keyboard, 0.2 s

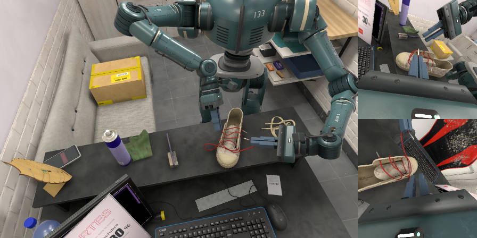R 80 653 466, 15 70 -70, -36 -62 -70, 10. L 197 660 402, -90 30 32, 29 -13 95, 1. Base. Camera 785, -7 79 61, 100 9 0

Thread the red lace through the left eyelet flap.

R> d10 f5 s2 i7 q4 l11 L> d9 f32 s1 i1 x1
